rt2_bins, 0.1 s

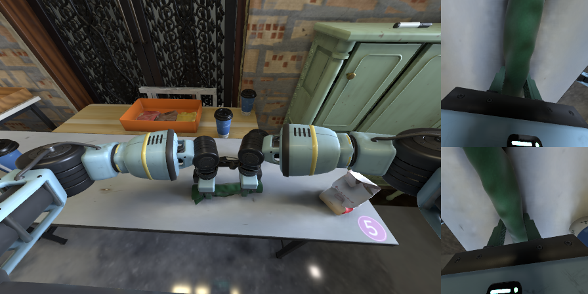R 496 -68 16, 0 0 -100, 100 4 0, 37. L 480 60 13, 0 0 -100, -100 -4 0, 35. Base. Head 3 45. Camera 212 4 513, 71 4 -71, 5 -100 0

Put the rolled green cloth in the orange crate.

0 128 128 128 128 128 128 179 128 128 128 128 128 128 180 128 128 128 128 128
